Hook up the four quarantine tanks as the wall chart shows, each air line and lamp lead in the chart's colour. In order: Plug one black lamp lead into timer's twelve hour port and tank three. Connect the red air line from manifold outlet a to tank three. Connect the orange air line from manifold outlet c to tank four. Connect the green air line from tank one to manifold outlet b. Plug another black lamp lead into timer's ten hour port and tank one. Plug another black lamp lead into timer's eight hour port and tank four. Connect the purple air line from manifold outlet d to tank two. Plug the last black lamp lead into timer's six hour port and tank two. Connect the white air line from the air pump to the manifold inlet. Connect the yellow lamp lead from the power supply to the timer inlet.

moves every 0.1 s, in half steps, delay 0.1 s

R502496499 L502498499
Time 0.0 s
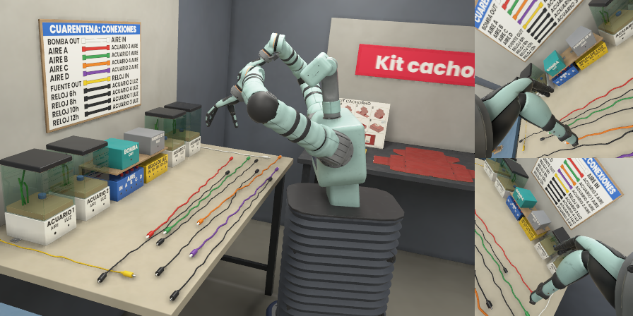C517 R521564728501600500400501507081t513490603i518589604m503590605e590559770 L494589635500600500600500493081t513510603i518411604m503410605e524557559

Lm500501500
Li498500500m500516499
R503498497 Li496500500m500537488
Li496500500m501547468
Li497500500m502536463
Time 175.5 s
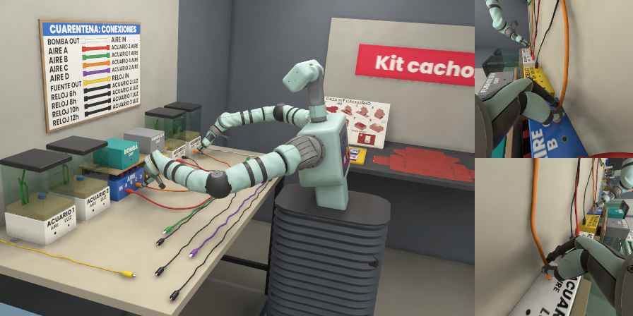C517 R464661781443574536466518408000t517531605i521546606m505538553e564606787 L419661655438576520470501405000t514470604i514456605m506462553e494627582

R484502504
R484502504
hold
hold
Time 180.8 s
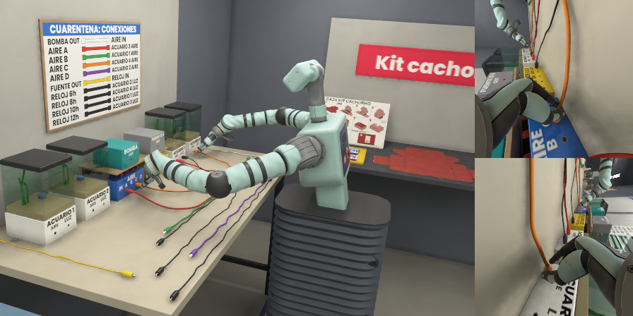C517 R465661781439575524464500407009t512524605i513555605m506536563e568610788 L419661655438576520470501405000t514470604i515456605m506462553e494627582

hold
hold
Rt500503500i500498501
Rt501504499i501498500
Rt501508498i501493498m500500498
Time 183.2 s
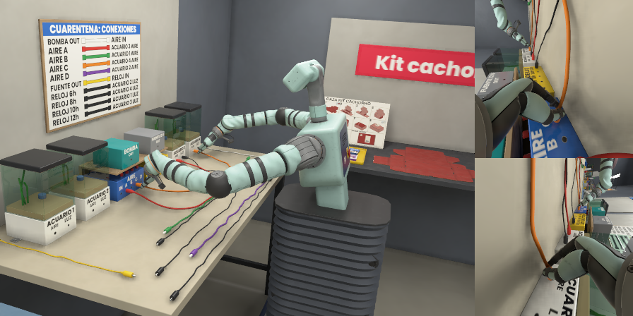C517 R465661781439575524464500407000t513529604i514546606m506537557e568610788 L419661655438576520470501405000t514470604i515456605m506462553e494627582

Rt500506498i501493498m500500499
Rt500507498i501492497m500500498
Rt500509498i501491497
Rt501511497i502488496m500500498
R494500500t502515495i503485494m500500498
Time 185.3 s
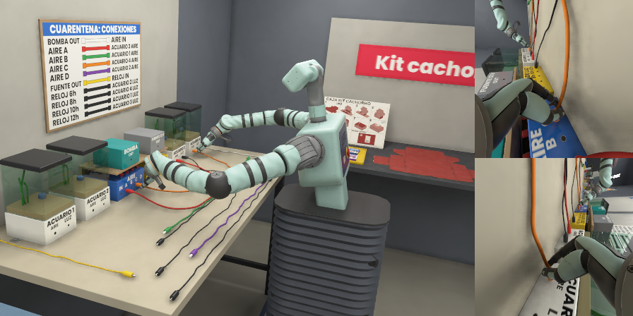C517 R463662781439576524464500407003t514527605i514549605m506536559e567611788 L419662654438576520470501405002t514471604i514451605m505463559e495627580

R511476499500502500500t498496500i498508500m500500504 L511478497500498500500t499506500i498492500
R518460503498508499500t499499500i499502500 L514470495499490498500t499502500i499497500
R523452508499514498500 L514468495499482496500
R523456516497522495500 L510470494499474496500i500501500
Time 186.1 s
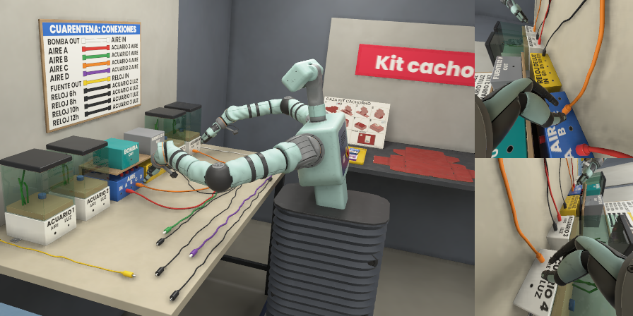C517 R470649789453580537437500422009t513524605i513555605m506536563e575595791 L422652651440580499503500400009t512476605i513445605m506464562e495617574

R515482537495534495500 L506476487500466494500
R515486537495534495500 L504478485502466494500
R514488539495534495500 L501480482502466492500e496482501
R514490539493534494500e491478494 L500484477502466492500
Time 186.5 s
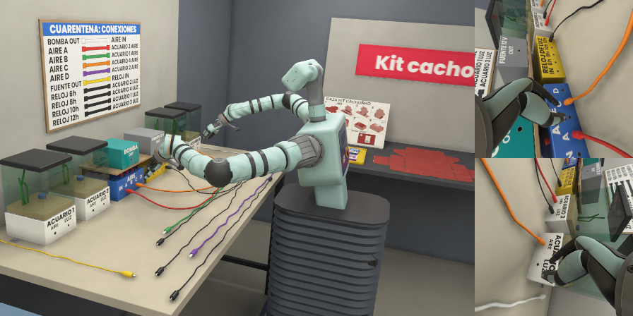C517 R474647798467583545419500441009t513524605i513555605m506536563e576588791 L422648648447583485528500404009t512476605i513445605m506464562e495612573

R514492539493534496500 L498486477504466493500
R514494541495534497500 L498488477504466493500
R514496541495534497500 L498492477503466495500
R514496539492534498500 L498494477503466495500
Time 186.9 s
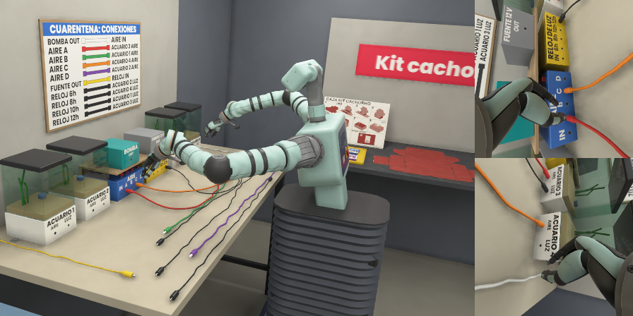C517 R477646808482586547407500464009t513524605i513555605m506536563e576585790 L422646642457587475552501415009t512476605i513445605m506464562e495610573

R514498539492534498500 L496496476504466493500
R514500541492534498500 L496500476504466493500
R514502541492534498500 L498502477503468495500
R514502541494534498500 L498502477505468495500
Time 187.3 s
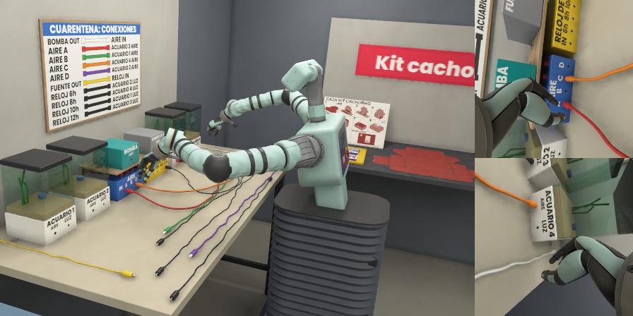C517 R480647817495590544401500489009t513524605i513555605m506536563e575585789 L421647637469589468572500431009t512476605i513445605m506464562e494610574

R514504539494534498500 L497504479505468497500
R513504535494530500500 L499506481505470497500
R511504530496526501500 L498506483505474497500
R510504525496524501500 L498506485505478497500
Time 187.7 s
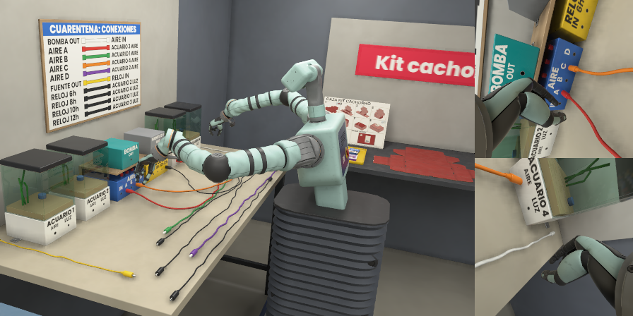C517 R483649825505592539401500512009t513524605i513555605m506536563e572586789 L420649633479592466586501449009t512476605i513445605m506464562e493610576

R509504521496520501500 L499506487502480499500
R508504517498516501500e481502493 L501504490502484499500
R507502512500512500500 L502502492502488499500
R504498507500508500500 L502500494
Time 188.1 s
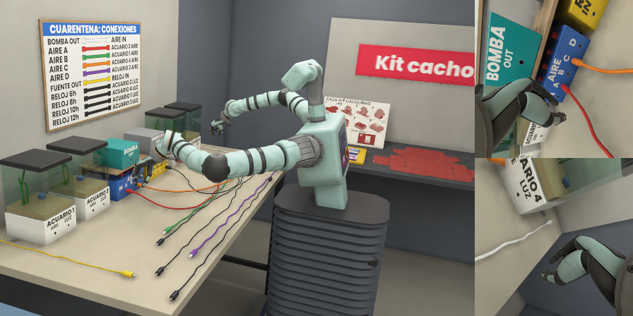C517 R484651830510593536403500525009t513524605i513555605m506536563e570586788 L420650630485593465592500460009t512476605i513445605m506464562e493611577

R503500503 L501500496500496500500
R504498501500502500500
L502496499
hold
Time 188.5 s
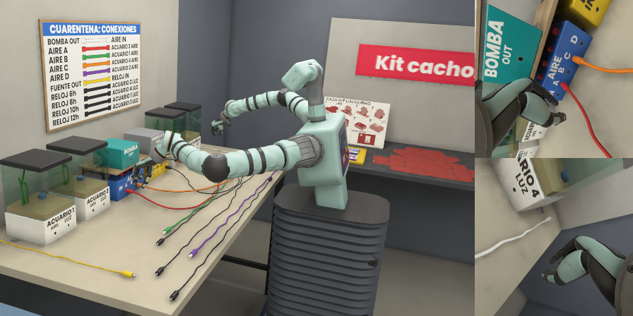C517 R485651830511593536404500527009t513524605i513555605m506536563e570586788 L420651630486593465593500462009t512476605i513445605m506464562e493611577

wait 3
R503494497 L504496499
R505492497
R505494497
L502496499
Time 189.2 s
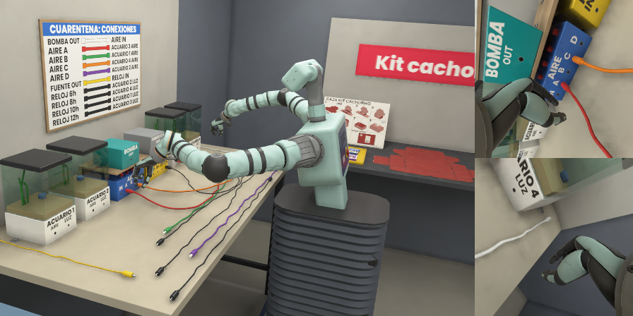C517 R485650830511593536404500527009t513524605i513555605m506536563e570586788 L420651630486593465593500462009t512476605i513445605m506464562e493611577

L502496499
hold
B499501500
B493505500
B484511500
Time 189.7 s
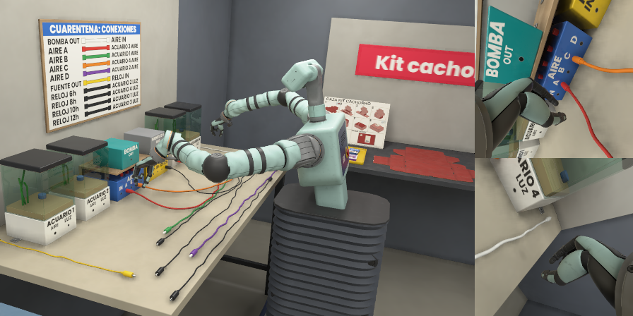C517 R485651830511593536404501527009t513524605i513555605m506536563e570586788 L420651630486593465593500462009t512476605i513445605m506464562e493611576

L506494491502500501500 B474517500
B465523500
B457529500
B452533500
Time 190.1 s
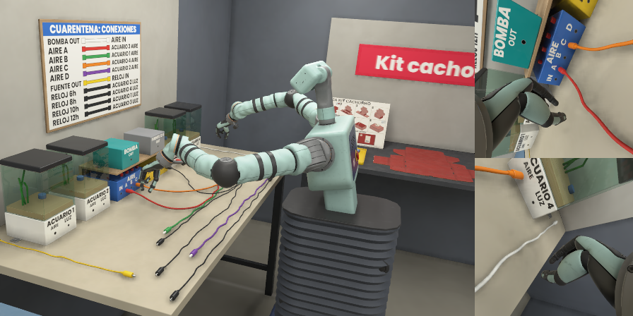C517 R497651815510593536404500527009t513524605i513555605m506536563e582585772 L432650615486593465593500462009t512476605i513445605m506464562e505610560

B449534500
B448535500
B449535500
B452532500
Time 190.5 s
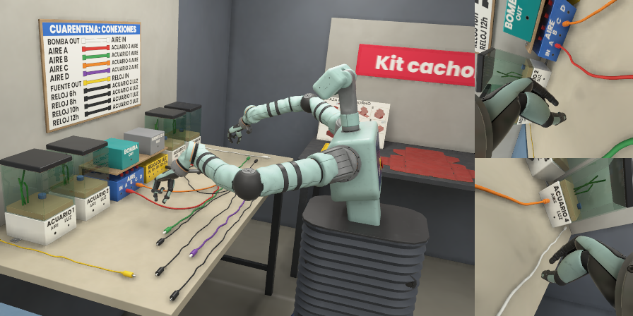C517 R513650793510593536404500527009t513524605i513555605m506536563e598586750 L448650592486593465593500462009t512476605i513445605m506464562e521611539

B457529500
B464524500
B472518500
B482512500
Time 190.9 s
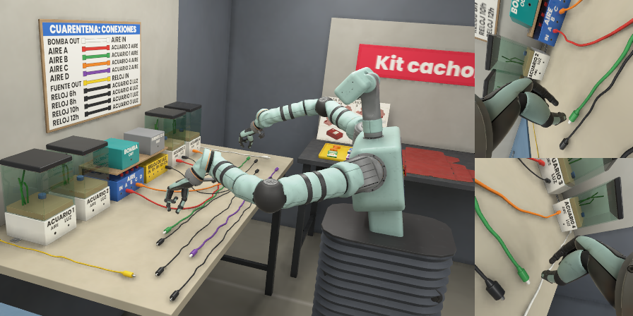C517 R525650776510593536404500527009t513524605i513555605m506536563e609586734 L460650576486593466593500462009t512476605i513445605m506464562e533611524

B492506500
hold
hold
hold
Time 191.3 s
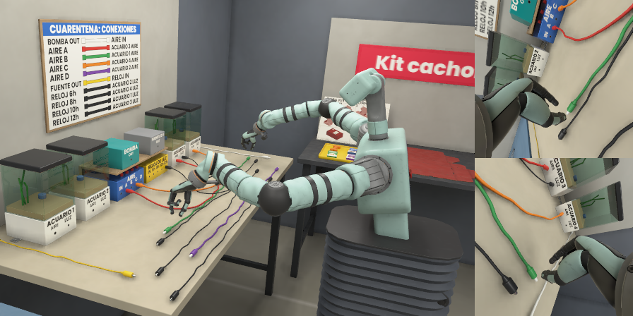C517 R526651775511593536404501527009t513524605i513555605m506536563e611586732 L461651575486593465593500462009t512476605i513445605m506464562e534611521

hold
hold
hold
hold
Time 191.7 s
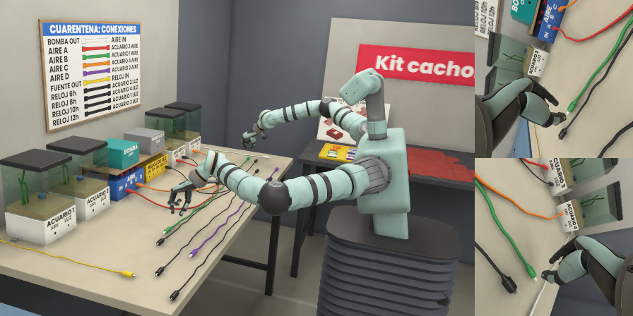C517 R526650775510593536404500527009t513524605i513555605m506536563e611586733 L462650575486593466593500462009t512476605i513445605m506464562e534611521

hold
hold
R502498499 L498498501
R502500499 L491502504
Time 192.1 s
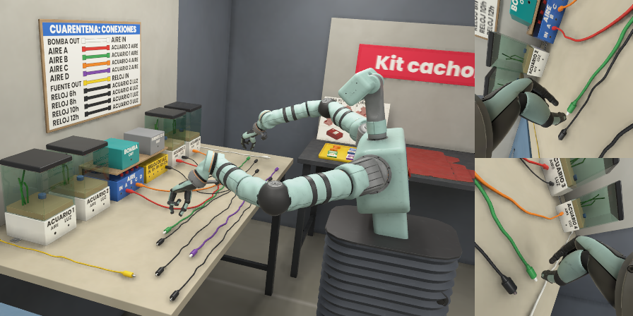C517 R526651775511593536404500527009t513524605i513555605m506536563e611586733 L461651575486593465593500462009t512476605i513445605m506464562e534611522

R502504499 L483504508
R502506499 L481506507
R502504499 L488504507
R502500499 L493500502
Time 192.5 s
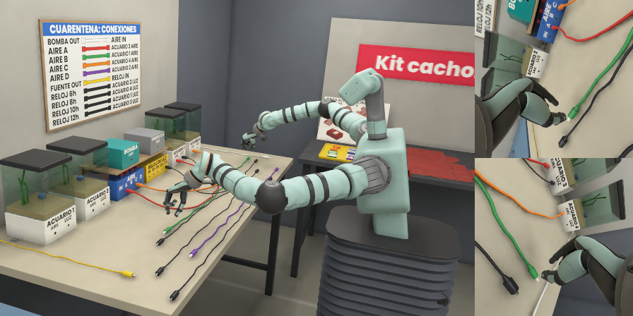C517 R526653775511593536404500527009t513524605i513555605m506536563e611587733 L457652577486593465593500462009t512476605i513445605m506464562e532612525

hold
hold
hold
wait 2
R501500498504500499500 L502500501496500501500
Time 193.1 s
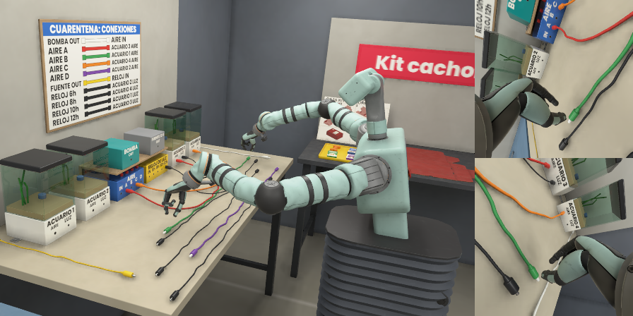C517 R526653775511593536404500527009t513524605i513555605m506536563e611587733 L457653577486593465593500462009t512476605i513445605m506464562e532612526

R501506496509500498500 L502504501493502502500
R502512494515500498500 L502512501488502505500
R502516494520500495500 L504518499481502507500
R499516496520500493500 L504518499479504509500
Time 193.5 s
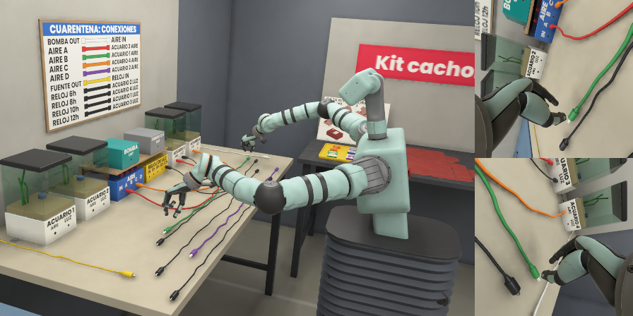C517 R526655775512589544404500527009t513524605i513555605m506536563e609587732 L456655577483589459592500461009t512476605i513445605m506464562e532614528

R502518494520500495500 L504518501479504509500
R502516494520502495500 L504516501481502509500
R503514497518502494500 L504514499483502508500
R501514496516500496500 L504514501486502507500
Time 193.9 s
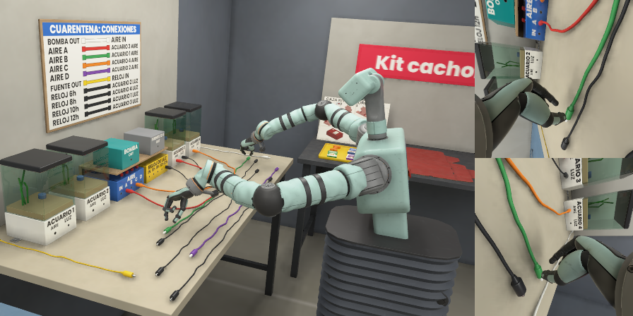C517 R526659775517581556404500528009t513524605i513555605m506536563e606589731 L457659577476581446591500459009t512476605i513445605m506464562e531617530

R501512496513500497500 L504512501488502505500
R501512496511500499500 L502512499491502504500
R503514497509500498500 L502514499493502504500
R503516497 L502516501
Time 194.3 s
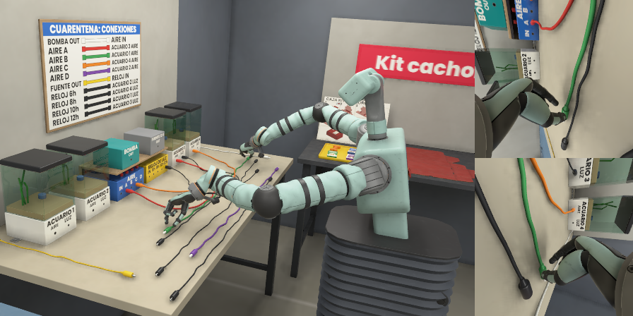C517 R525663775518575564404499528009t513524605i513555605m506536563e604592730 L457662577472575440591499458009t512476605i513445605m506464562e531619532

R502512499t500503500i500498500 L502514499t500497500i500503500
R502508499t500504499 L502508499t501495499i501504499
R502504499t501508498i501494498m500500498 L502504499t500498500i500502500
Rt501501500i500499500m499500500 Lt501499500
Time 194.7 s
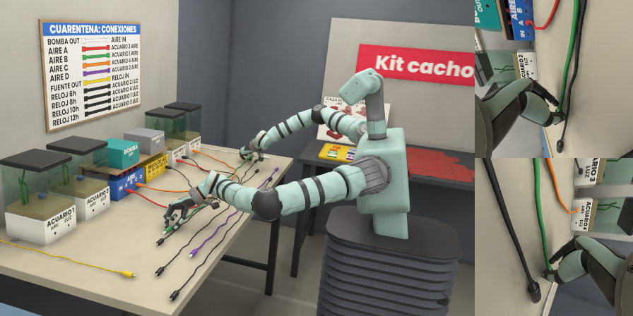C517 R526666775518574564404499528006t512527604i513554605m506536562e603593730 L457665577471574439590500457006t511474605i513448605m506464562e532620532

Rt501504499i501495499m500500499 Lt502499500
Rt501508498i501492498m500500498
Rt502511496i502489496m500500497 Lt502496500i500503500
Lt502494500i501505500
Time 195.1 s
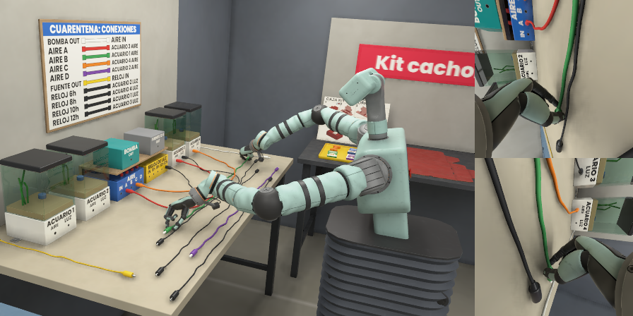C517 R526666775518574565404499528000t513532603i513549604m506536560e603593729 L457665577471574439590500457006t511474605i513448605m506464562e532620533

Rt501508497m500500497 Li501505500
Lt502492499i501505500
Rm500500497 Lt502492499i500506500
Lt502496499i500502499
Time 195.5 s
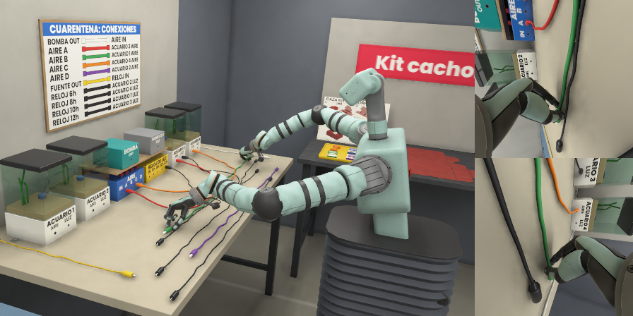C517 R526666775518574565404499528000t513533603i514549604m505536557e603593730 L457665577471574439590500457000t511470605i514452606m506464562e532620533

Rm500500497 Lt502491497i501508497
Lt503485495i502514495m500500498
Lt504482494i503516494m500500497
Rm500501499 Li503516494
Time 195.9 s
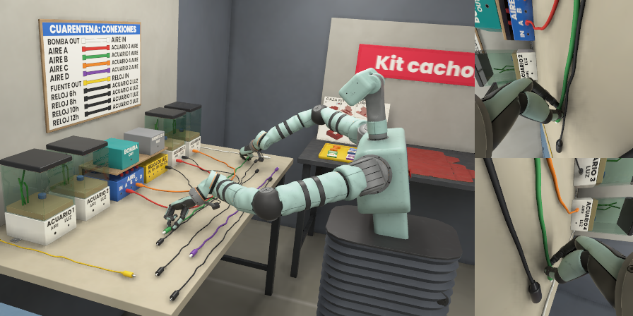C517 R526666775518574565404499528000t513533603i514549604m506536554e603593730 L457665577471574439590500457000t511469605i513454606m506464561e532620533

Rm500501499 Lm500500497
Lm500500497
Rm500501499
Lm500500497
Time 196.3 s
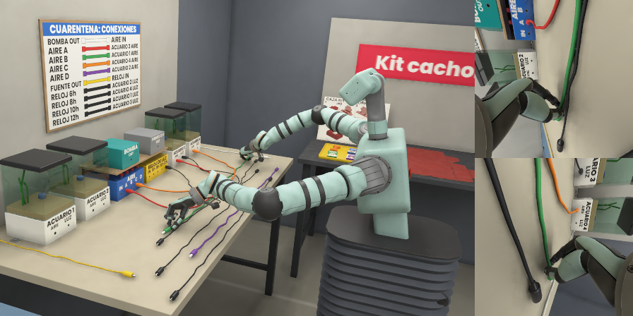C517 R526666775518574565404499528000t513533603i514549604m506538553e603593729 L457665577471574439591500457000t512469605i516454606m506464557e532620532

R501492496 L504496501
R502480494e495488497 L506484502
R506458493t501506498i501493498e504474499 L508462502m500499498
R511440490t500502500i500497500e514466502 L515442500t502488496i499512495
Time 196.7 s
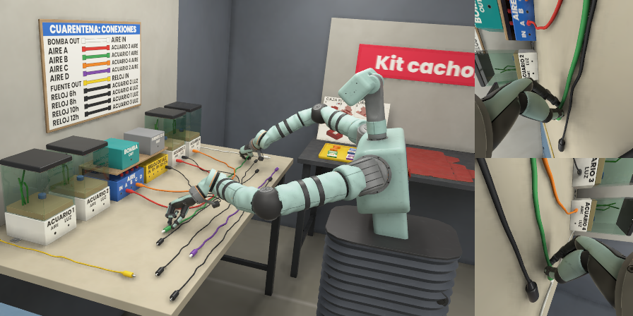C517 R526662774518574565404500528000t513533603i514549604m506538553e604590730 L457662577471574439590500457000t512468605i517454606m506463554e531618532

R523426483501502498500t500501500i500498500m500500501 L528428497499496498500t501491497i498508497
R535418478502502494500 L539420494497494497500
R548422476502504494500t501505499i501495499 L553422489495494497500t502489497i500510497e500464485
R561432473502504494500t501506498i501494498 L564432486495494497500t503488496i502512496e503464480
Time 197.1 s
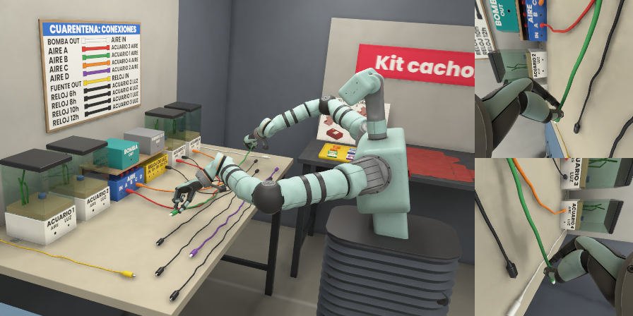C517 R533646770521573565404502529000t513532603i514549605m506538553e613580732 L465646576474573437592498460000t511469605i514453606m506463553e532611528

R572442470502504492500t501507498i501493498 L572442480495492497500t503487496i502513495e506470477
R577452469500504492500t501509497i501491497m500500499 L577452475495492497500t503485495i502514494e509472475
R574464472500504494500t501510497i502490497 L575464476495494497500t503484495i502515494
R569474475502504494500t501511496i502490496 L566472478495494495500t503483494i503516494
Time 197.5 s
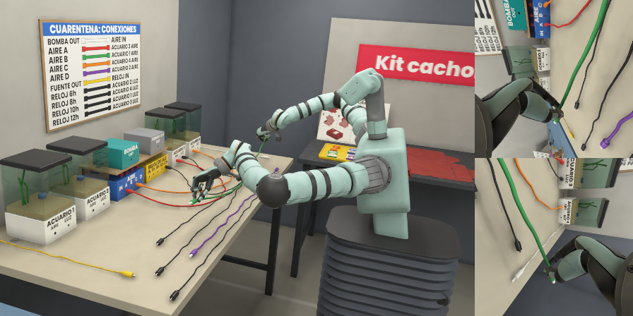C517 R548635763525572565405505531000t513532603i514548605m506538553e629574734 L481635572478572434593495463000t511468605i513453606m506463553e534605521

R557482480502504494500i502489496 L555480481495494495500
R543488485 L543486485497494497500t503484494m500499499
R530492489 L530492489
R519494493501502498500t500509497i500491497 L519494493
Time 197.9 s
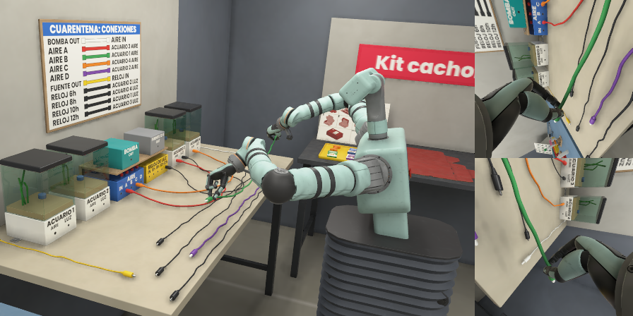C517 R558633760527571565406507532000t513532603i514548605m506538553e638574735 L491632568481570432594493466000t511468605i515453606m506462553e536600517

R509494496t500505499i500495499 Lt503486495i501515494
R504496499t500504499i500497499m500500501 Lt502490497i500510496
Ri501496499 L502498499t502491497i500509497m500501501
Rm500499502
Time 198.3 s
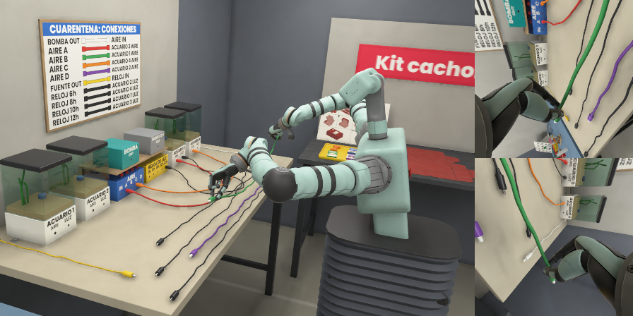C517 R559632760528570565406508533000t513532604i514549605m506538553e638574735 L492632568482571432594492467000t511468605i514453606m506462553e536599517

Rt500505499 Lm500501502
hold
Ri500495498
Rt500506498
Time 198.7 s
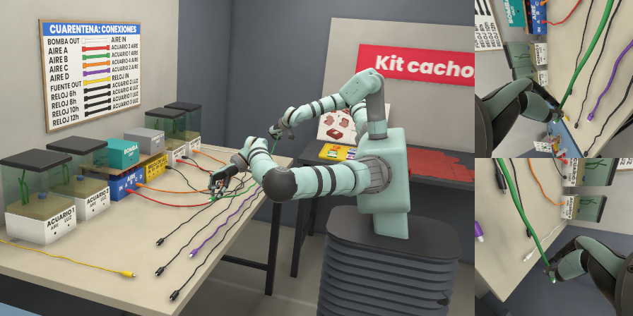C517 R559632760528570565406508533000t513532604i514549605m506537554e638574735 L492632568482570432594492467000t511469605i513453606m506463554e536599517

hold
hold
hold
hold
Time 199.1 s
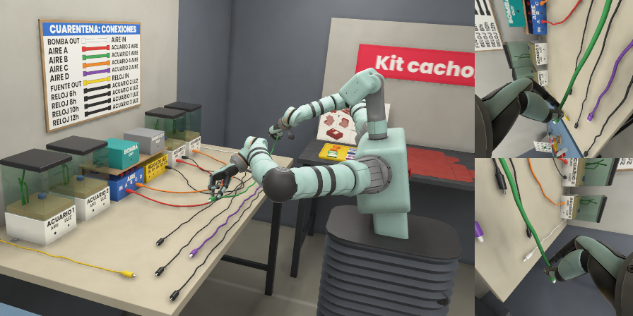C517 R559632760528570565406508533000t513533604i513549605m506537554e638574735 L492632568482570432594492467000t511469605i513453606m506463555e536599517

hold
hold
hold
hold
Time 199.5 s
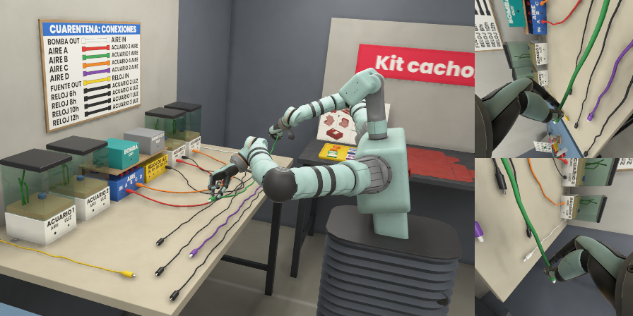C517 R559632760528570565406508533000t513533604i513549605m506537554e638574735 L492632568482570432594492467000t511469605i513453606m506463555e536599517

hold
hold
hold
hold
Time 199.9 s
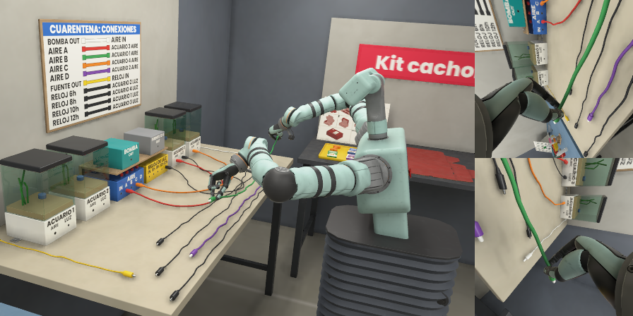C517 R559633760528570565406508533000t513533604i513549605m506537554e638574735 L492632568482571432594492467000t511469605i513453606m506463555e536599517

hold
hold
hold
hold
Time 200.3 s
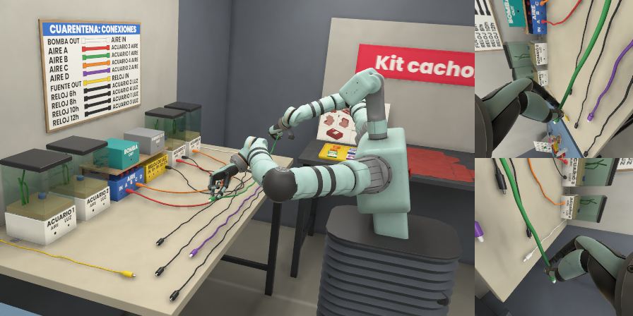C517 R559633760528570565406508533000t513533604i513549605m506537554e638574735 L492632568482570432594492467000t511469605i513453606m506463555e536599517

hold
hold
B504504500
B512511500
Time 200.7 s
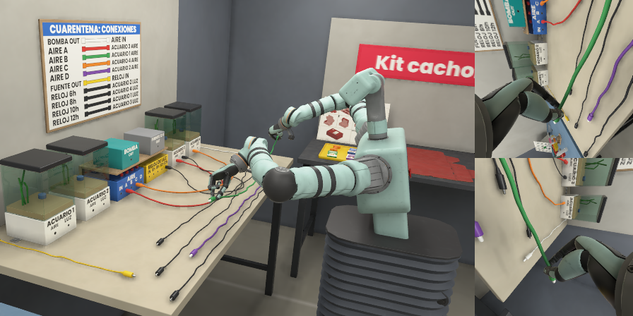C517 R559632760528570565406508533000t513533604i513549605m506537555e638574735 L492632568481570431594493467000t511469605i513453606m506463555e535599517

B520519500
B528526500
L494504492501500498500 B535532500
B540537500
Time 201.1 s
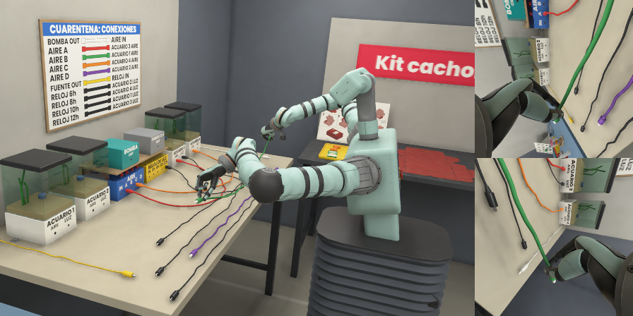C517 R544633753528570565406508533000t513533604i513549605m506537554e622574729 L476632561482570431594492467000t511469605i513453606m506463555e520600510

B544541500
B547543500
B548544499
B547543499
